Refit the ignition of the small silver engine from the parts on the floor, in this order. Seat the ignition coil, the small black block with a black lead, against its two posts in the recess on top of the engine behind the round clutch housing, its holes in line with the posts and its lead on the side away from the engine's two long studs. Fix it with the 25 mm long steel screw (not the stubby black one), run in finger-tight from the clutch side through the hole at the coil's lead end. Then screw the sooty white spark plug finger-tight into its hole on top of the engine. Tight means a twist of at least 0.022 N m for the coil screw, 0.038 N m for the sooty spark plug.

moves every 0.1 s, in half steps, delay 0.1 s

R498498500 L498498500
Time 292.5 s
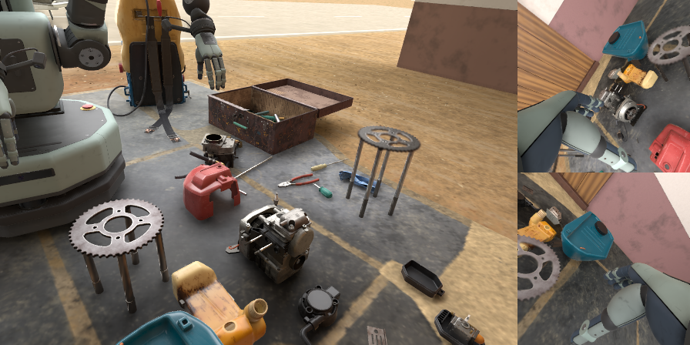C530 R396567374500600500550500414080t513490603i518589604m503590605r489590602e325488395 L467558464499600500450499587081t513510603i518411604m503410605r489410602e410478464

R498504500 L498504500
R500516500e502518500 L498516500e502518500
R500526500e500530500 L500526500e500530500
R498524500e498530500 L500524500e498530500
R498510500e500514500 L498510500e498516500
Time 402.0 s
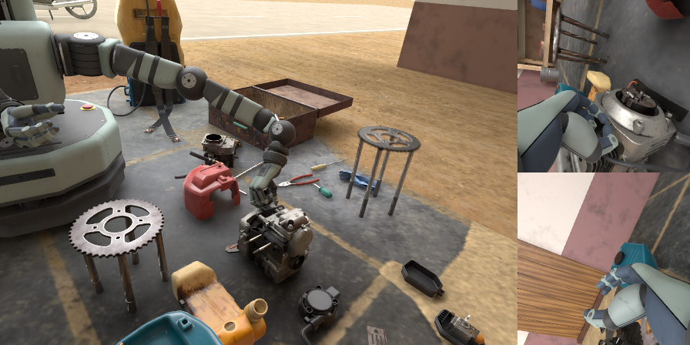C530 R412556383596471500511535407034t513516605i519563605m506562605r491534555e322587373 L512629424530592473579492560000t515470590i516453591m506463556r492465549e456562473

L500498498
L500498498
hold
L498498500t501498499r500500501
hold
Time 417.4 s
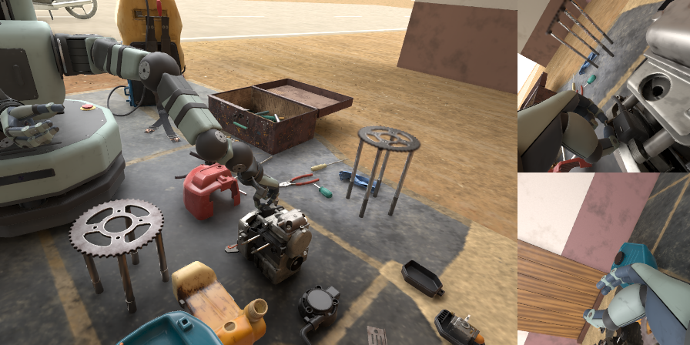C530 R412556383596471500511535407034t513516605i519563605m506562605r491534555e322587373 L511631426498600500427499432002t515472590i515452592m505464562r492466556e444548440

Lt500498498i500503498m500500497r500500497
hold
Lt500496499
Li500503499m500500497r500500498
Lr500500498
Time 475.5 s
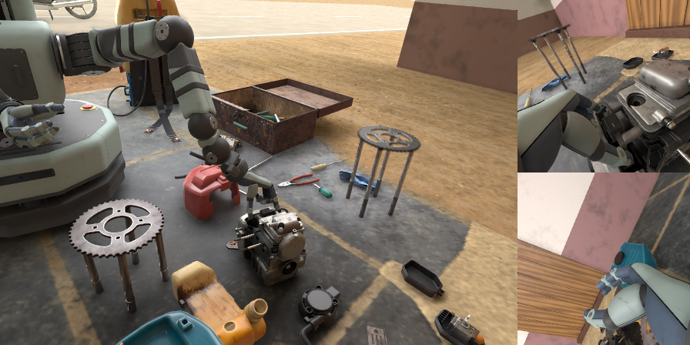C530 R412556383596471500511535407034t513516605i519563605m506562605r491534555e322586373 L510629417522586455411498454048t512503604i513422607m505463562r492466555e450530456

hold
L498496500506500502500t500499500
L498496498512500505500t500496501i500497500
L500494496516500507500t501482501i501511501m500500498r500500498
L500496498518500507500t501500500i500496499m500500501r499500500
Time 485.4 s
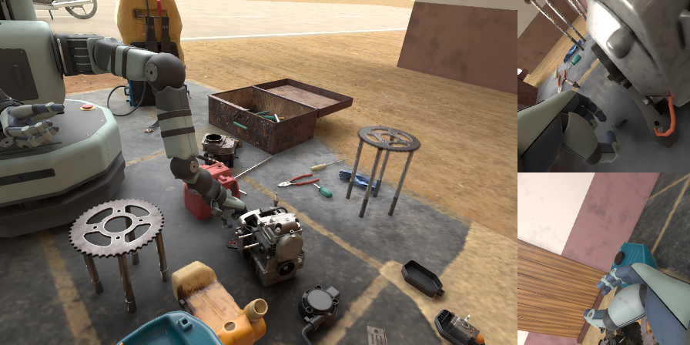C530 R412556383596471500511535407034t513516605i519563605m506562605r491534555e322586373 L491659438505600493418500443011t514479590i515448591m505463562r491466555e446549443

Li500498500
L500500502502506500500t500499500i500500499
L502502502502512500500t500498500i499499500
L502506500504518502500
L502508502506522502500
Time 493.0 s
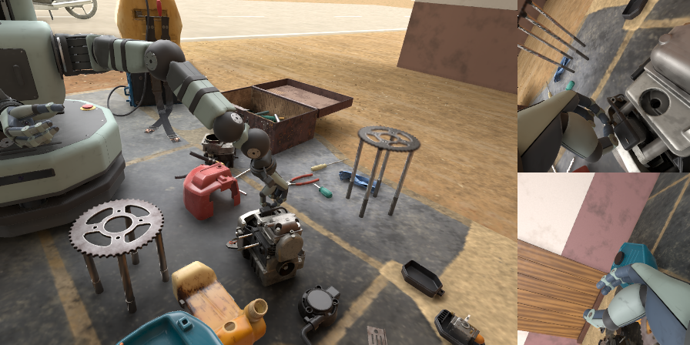C530 R412556383596471500511535407034t513516605i519563605m506562605r491534555e322586373 L514629422479597490418477449000t515470590i516454592m505463553r491464548e446542444

L500498500
hold
hold
Lt501496499i500505497m500500499r500500499
Lt500499500i500502499m500500499
Lt500501500i500499500m500500501r500500501
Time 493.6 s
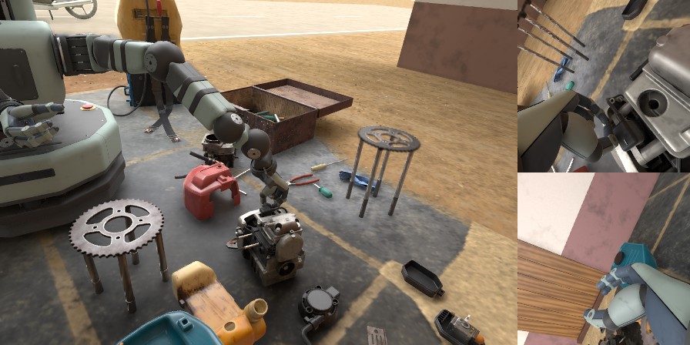C530 R412556383596471500511535407034t513516605i519563605m506562605r491534555e322586373 L514629422479597490418477449000t515471591i516454592m505463553r491464547e447543444

Lm500500501r500500501
Li500499500
Lt500502500i500498500
Lt500504500i500496500
Lt500507501i500492500m500501502r500501502
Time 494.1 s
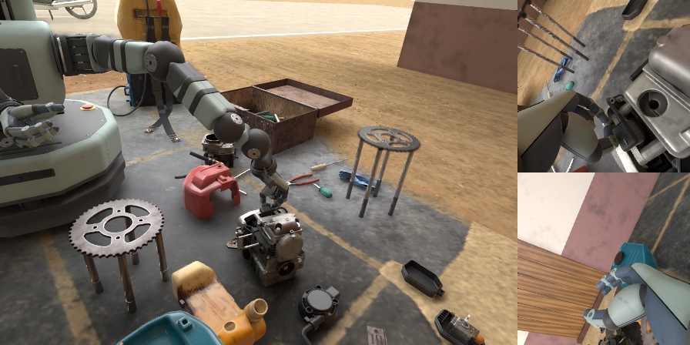C530 R412556383596471500511535407034t513516605i519563605m506562605r491534555e322586373 L514629422479597490418477449003t515472590i516451592m505463554r491464548e447543444

Lt500506500i499494500m500500505r500501504
Lm500500505r500502505
Lm500500505r500501504
Lt500501500i499499500m500500504r500501503
L498496502r500500502
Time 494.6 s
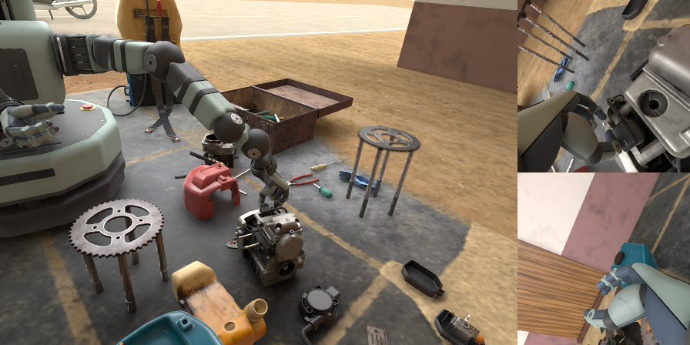C530 R412556383596471500511535407034t513516605i519563605m506562605r491534555e322586373 L514629422479597490418477449011t514478590i515445592m505463560r492466554e447543444

L498494502m500500502
L498490504r500500501
L497482510t500499500
L497472514500498500500t500498500
L495466520
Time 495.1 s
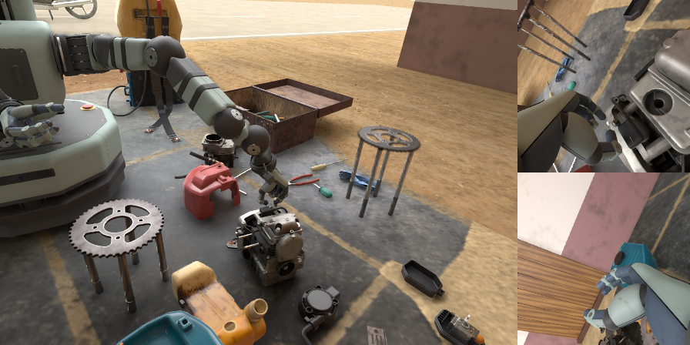C530 R412556383596471500511535407034t513516605i519563605m506562605r491534555e322586373 L513626424479597490418477448011t514477590i514445592m505463562r492466555e447538446

L493464524
L493476516
hold
hold
L500498500
hold
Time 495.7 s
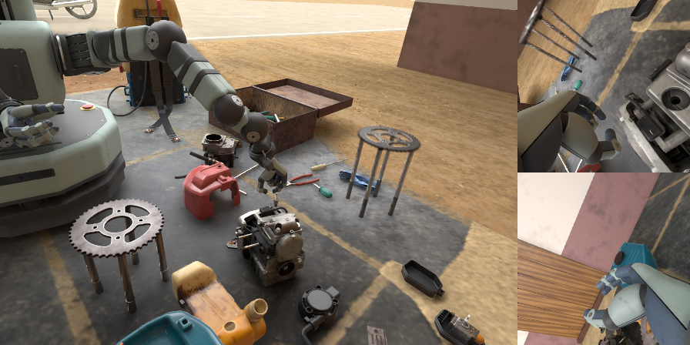C530 R412556383596471500511535407034t513516605i519563605m506562605r491534555e322586373 L513621427479597490418476448010t515476590i514445592m505463562r492466555e447532448

Lt510495502i499492504m500500505r500500501
Lt529481500i500473507m498491527r500501513
Lt539466490i502448498m497455543r497479540
Lt531454478i507447488m498418525r495436540
Lt509452470i507463483m500417496r494417516
Lt494466478i506484488r496430487
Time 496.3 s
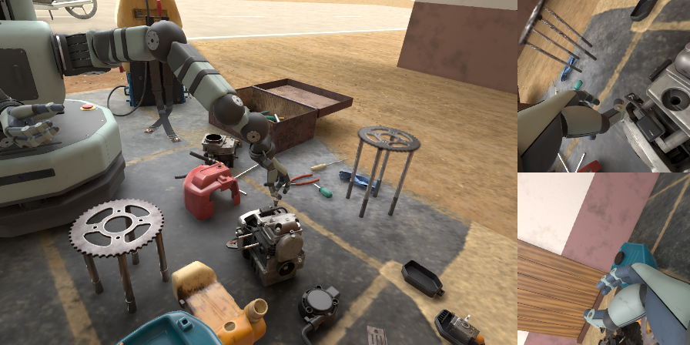C530 R412556383596471500511535407034t513516605i519563605m506562605r491534555e322586373 L513621427479597490418476448029t558439579i518390591m502405606r488431602e447532448

Lt494485488i503497497m501489492r499473487
Lt495499501i499509509m500506504r500493494
Lt496512508i493533522m499538517r501519511
Lt488524512i492560522m500573500r503556510
Lt479534507i495565512m502576470r506578483
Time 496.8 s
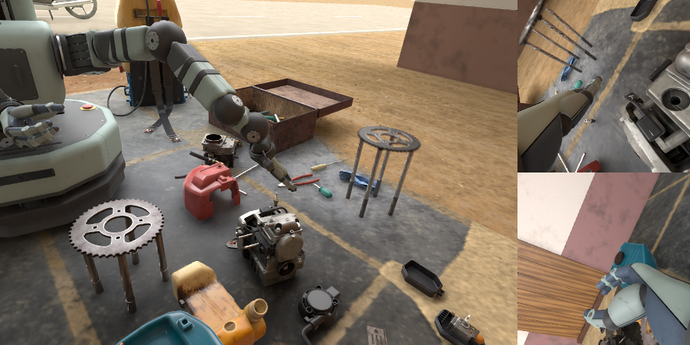C530 R412556383596471500511535407034t513516605i519563605m506562605r491534555e322586373 L513621427479597490418476448009t549420569i517400599m503398603r486394594e447532448

Lt473536498i499545502m503550461r505562461
Lt479527496m502516472r504528461
Lt488515496
Li500503499m500501495r500501494
L500498500500502500500t497502498i501503499m500500496r500500496
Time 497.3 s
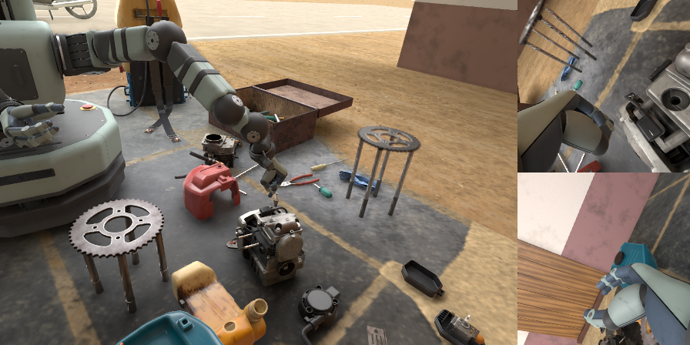C530 R412556383596471500511535407034t513516605i519563605m506562605r491534555e322586373 L513621427479597490418476448000t520461570i514456606m505463567r492466559e447532448

L500498502498506498500t498501498i501503499
L500496502498512494500i500501500m500500498
L498496502497520488500t499500499
L498496502495526484500
L498496502495528484500
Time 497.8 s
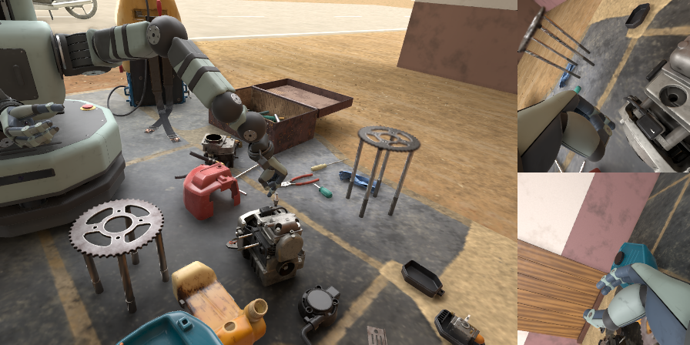C530 R412556383596471500511535407034t513516605i519563605m506562605r491534555e322586373 L513621427484598490411481459000t518463568i514460605m505463562r492466556e448527453

L500498500495530484500
L500498500495530482500
L498498502495530482500i500501500
L498496502495532482500
L498498502493530482500
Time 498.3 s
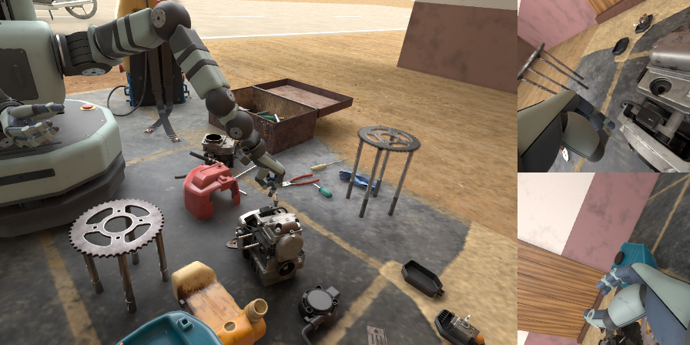C530 R412556383596471500511535407034t513516605i519563605m506562605r491534555e322586373 L513621427497599488401495487000t518463568i514460605m505463562r492466556e449521460

L498498502493530482500e508496535
L498498504495530482500
L500496502495530484500
L500498502495530484500
L500498502495532482500
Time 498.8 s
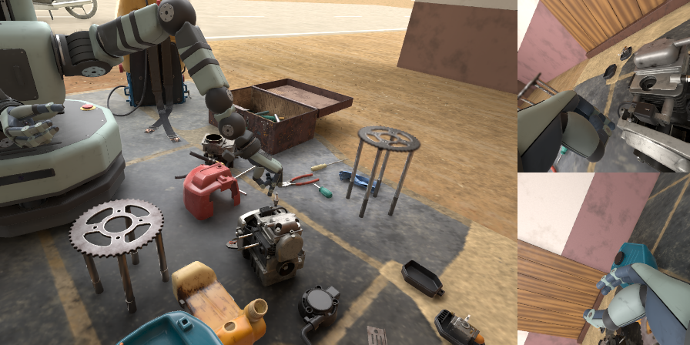C530 R412556383596471500511535407034t513516605i519563605m506562605r491534555e322587373 L513621428509598481402511515000t518463568i515461604m505463562r492466556e450520469

L498500502495532482500
L500498502495530482500
L500498504495530484500
L500500504493530484500
L500500502493532484500
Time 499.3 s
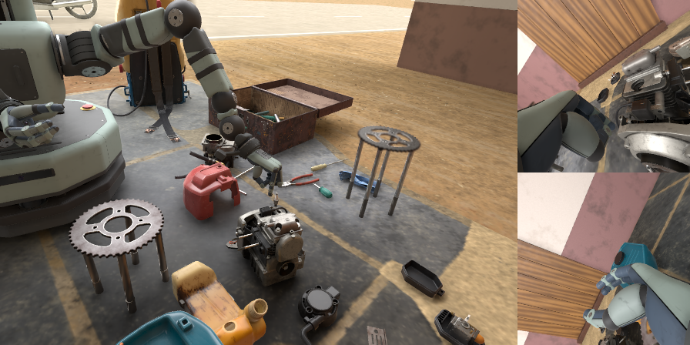C530 R412556383596471500511535407034t513516605i519563605m506562605r491534555e322587373 L514620428518594472414528541000t518463568i515461604m505463562r492466556e453524475

L500500502495532482500
L500500500495530482500
L500504498493530482500
L500506496493532482500
L502508496493532484500
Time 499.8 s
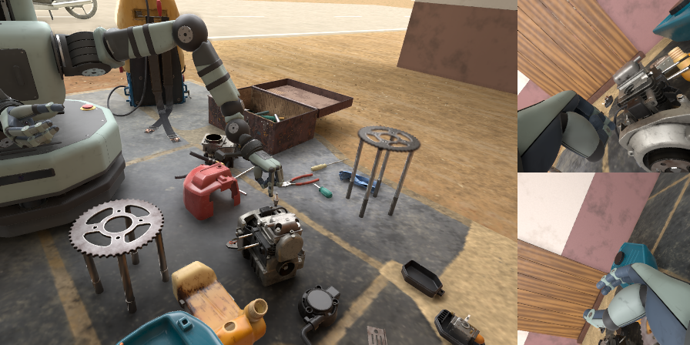C530 R412556383596471500511535407034t513516605i519563605m506562605r491534555e322587373 L514622428523589461435544562000t518463568i515461604m505463562r492466556e456535478

L502508496493530484500
L502508496495528484500
L502508496495526484500
L502506498495520488500
L500502500496514492500
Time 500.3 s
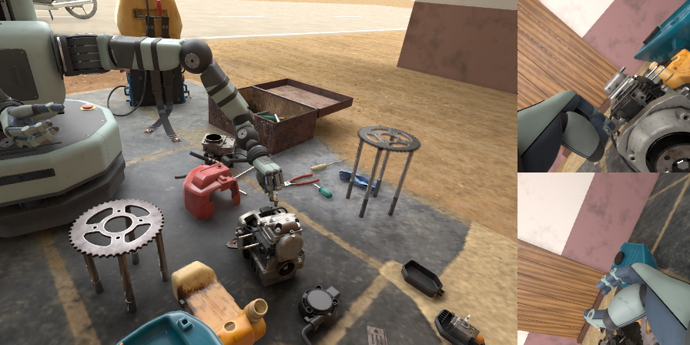C530 R412556383596471500511535407034t513516605i519563605m506562605r491534555e322587373 L515624427525583450461556573000t518463568i515461604m505463562r492466556e458550480

L498498498
hold
L500498500500500500500
hold
hold
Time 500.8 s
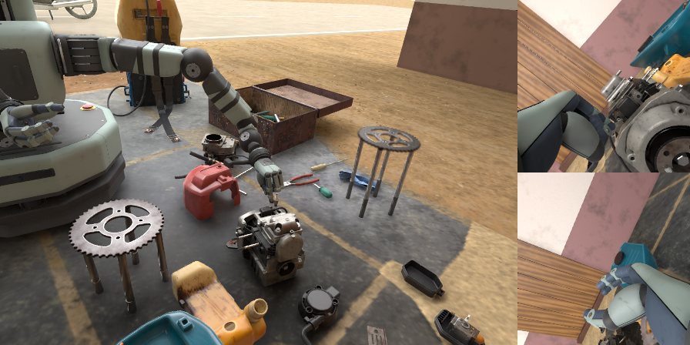C530 R412556383596471500511535407034t513516605i519563605m506562605r491534555e322587373 L515625426524582448466557574000t518463568i515461604m505463562r492466556e458552481

L494502496
L488508491
L491508489
L497504490
L501500490
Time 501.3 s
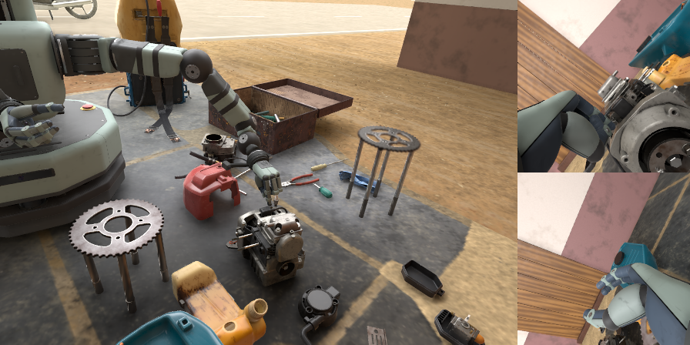C530 R412556383596471500511535407034t513516605i519563605m506562605r491534555e322587373 L513626425524582448466557574000t518463568i515461604m505463562r492466556e458552479

L502496492
L502496492
L502496492
hold
hold
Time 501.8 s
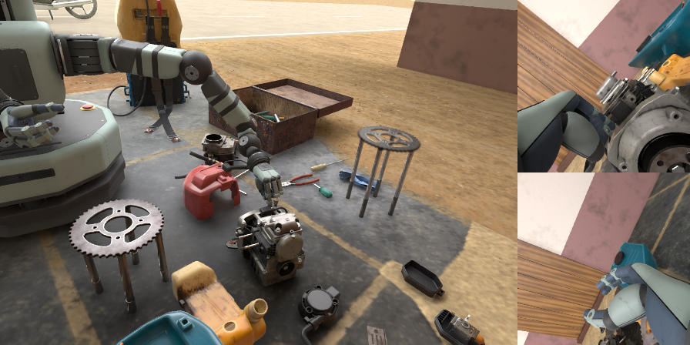C530 R412556383596471500511535407034t513516605i519563605m506562605r491534555e322587373 L514626423524582448466557574000t518463568i515461604m505463562r492466556e458553478

hold
L500498498
L502498496
hold
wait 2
L500496506
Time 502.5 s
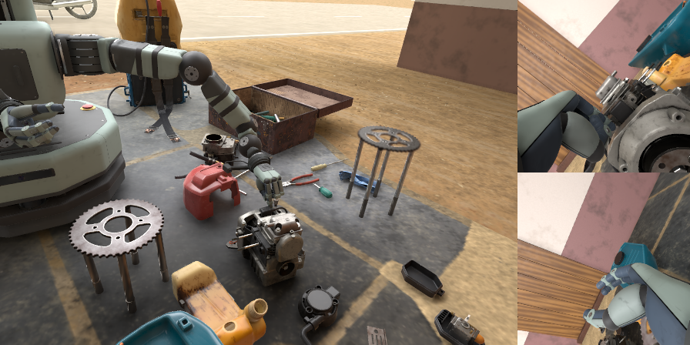C530 R412556383596471500511535407034t513516605i519563605m506562605r491534555e322587373 L514627422524582448466557574000t518463568i515462604m505463562r492466556e458553478

L501492510i500497501
L508490508
L512488505
L512492501
L508494496
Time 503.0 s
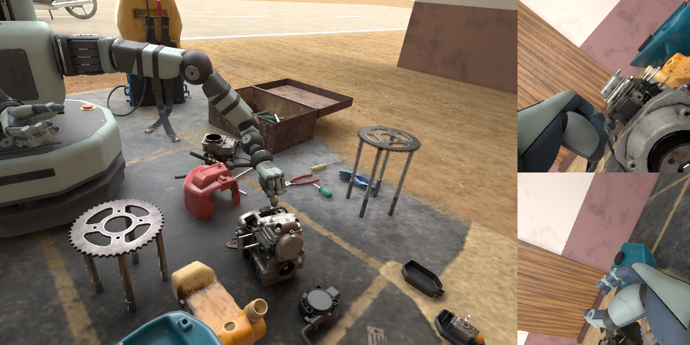C530 R412556383596471500511535407034t513516605i519563605m506562605r491534555e322587373 L517625424524582448466557574000t518463568i515461604m505463562r492466556e458553479

hold
L500496498
hold
hold
L496502498
L494506496
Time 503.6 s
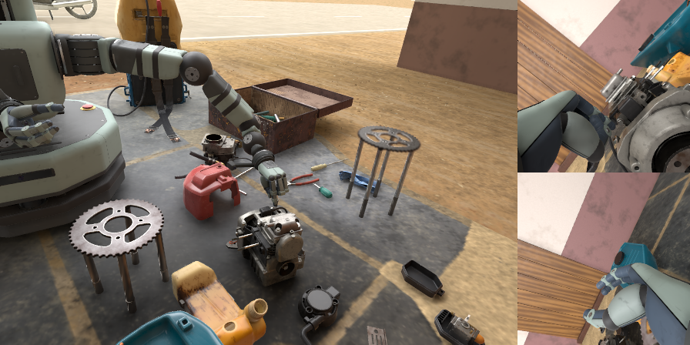C530 R412556383596471500511535407034t513516605i519563605m506562605r491534555e322587373 L517625423524582448466557574000t518463568i515461604m505463562r492466556e458554479

L494502496
L492496496
L490494495
L490496495i499498501
L488498493500502500500
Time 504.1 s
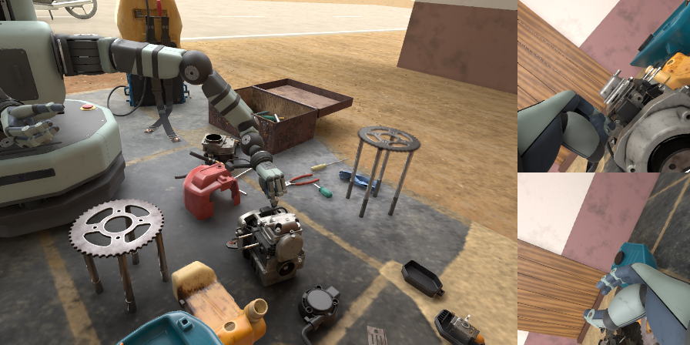C530 R412556383596471500511535407034t513516605i519563605m506562605r491534555e322587373 L516625422525582448466558574000t518463568i515460604m505463562r492466556e458552478

R500500500 L488500493
L490502495
L492502498
L492504496
R498498500 L494502498i500501500
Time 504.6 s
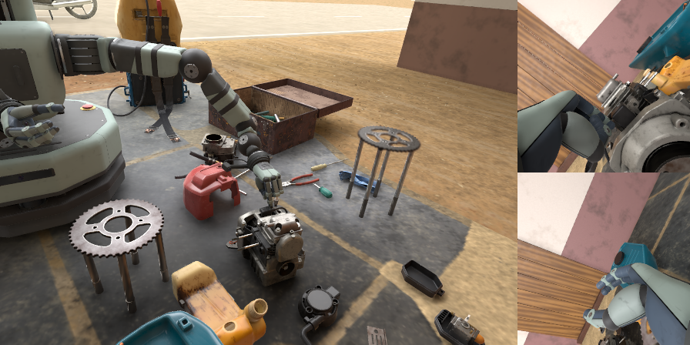C530 R412556383596471500511535407034t513516605i519563605m506562605r491534555e322587373 L513625421524582448466558574000t518463568i514459605m505463562r492466556e458551477

L500494502
L504486504
L512486509
L518490509
L516500509
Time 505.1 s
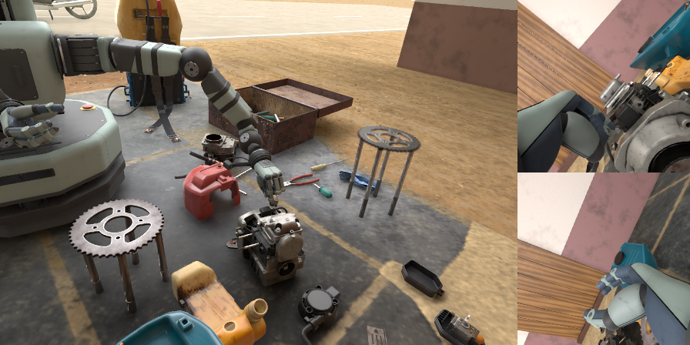C530 R412556383596471500511535407034t513516605i519563605m506562605r491534555e322586373 L516623422524582448466557575000t518463568i514460605m505463562r492466556e458551478

L512508507
L506508504
hold
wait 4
L498496498
hold
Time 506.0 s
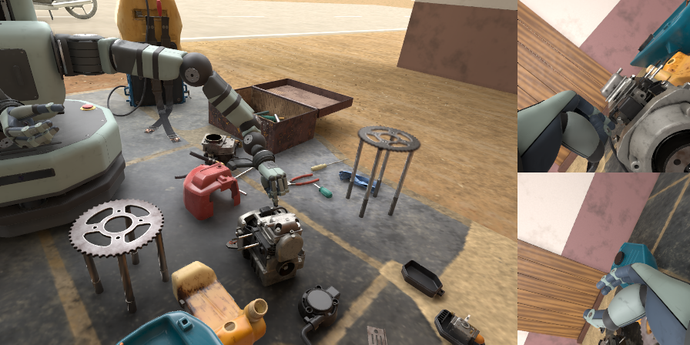C530 R412556383596471500511535407034t513516605i519563605m506562605r491534555e322586373 L517625423524582448466557574000t518463568i514460605m505463562r492466556e458554479

hold
hold
L494500500
L492504498
L492500496
L492494496
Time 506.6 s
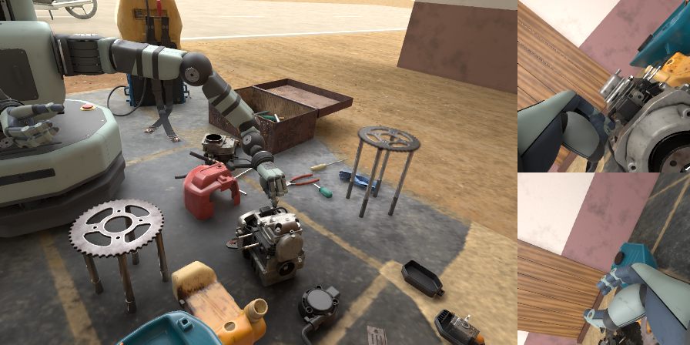C530 R412556383596471500511535407034t513516605i519563605m506562605r491534555e322586373 L516626423524582448466557574000t518463568i514460604m505463562r492466556e458554478

L490494495
L488494495500502500500
L488498495
L490500495
L492500496
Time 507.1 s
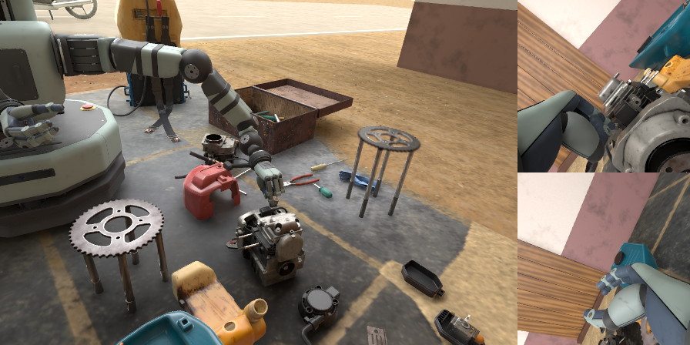C530 R412556383596471500511535407034t513516605i519563605m506562605r491534555e322586373 L514625422524582448466558575000t518463568i515460604m505463562r492466556e458552478

L494500496
L494500498i500498501
hold
L500492500
L504486502
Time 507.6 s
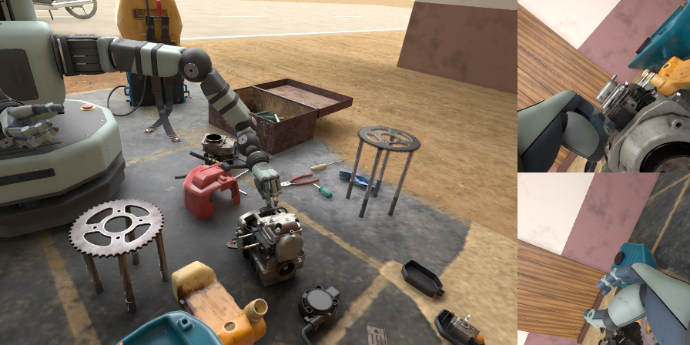C530 R412556383596471500511535407034t513516605i519563605m506562605r491534555e322586373 L513625421524582448466557575000t518463568i515459605m505463562r492466556e458551477

L512484507
L515490511i500501500
L516502509
L514508507
hold
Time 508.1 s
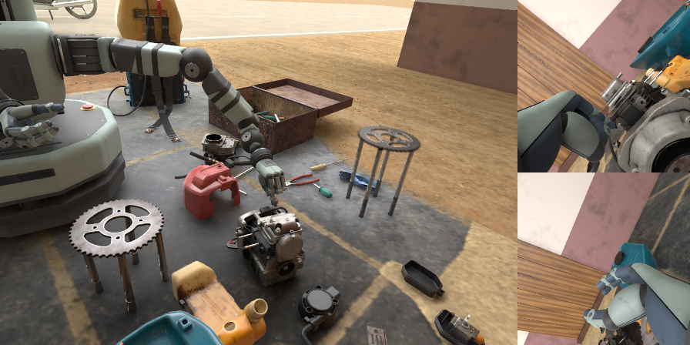C530 R412556383596471500511535407034t513516605i519563605m506562605r491534555e322586373 L516624423524582448466557575000t518463568i515460605m505463562r492466556e458553479

L500500500
hold
hold
L496502496
L494508494500498500500
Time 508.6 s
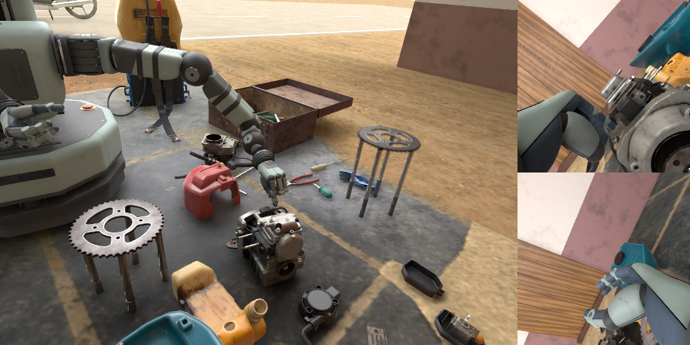C530 R412556383596471500511535407034t513516605i519563605m506562605r491534555e322586373 L517625423524582448466557575000t518463568i515460604m505463562r492466556e458554479

L492504496
L490496495
L490494493
L488494493
L486496493
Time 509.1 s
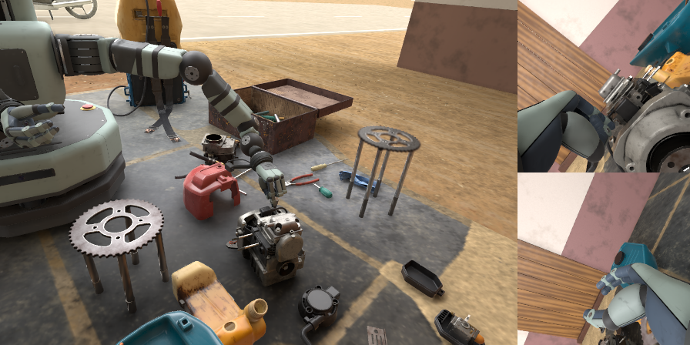C530 R412556383596471500511535407034t513516605i519563605m506562605r491534555e322586373 L516625423525582448465557574000t518463568i514460605m505463562r492466556e458552478

R500500502 L486500491
L490504495500500500500
R500498502 L492504496
L494504498i499498500
R498498500 L494502500
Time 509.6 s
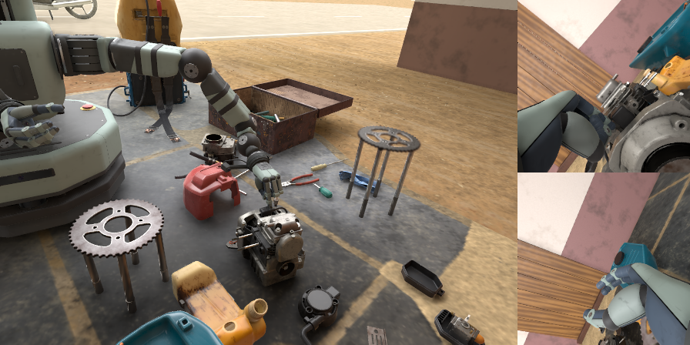C530 R412556383596471500511535407034t513516605i519563605m506562605r491534555e322586373 L513625421525582448466558574000t518463568i515461604m505463562r492466556e458551477

L498494502
L502486502i499497501
L512486507i500498501
L518492509
L516502509i500501500
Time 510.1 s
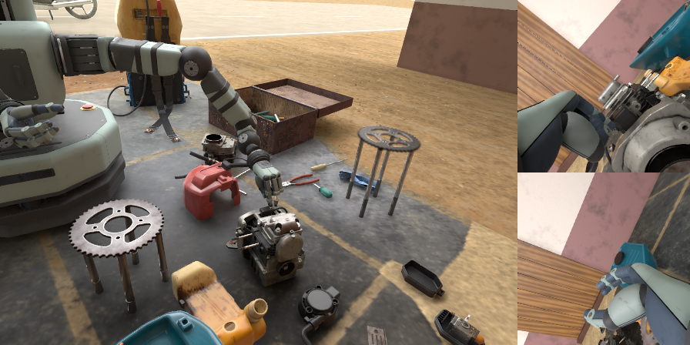C530 R412556383596471500511535407034t513516605i519563605m506562605r491534555e322586373 L515624422524582448466558574000t518463568i514459605m505463562r492466556e458551478

L512508507
L508506504
hold
hold
hold
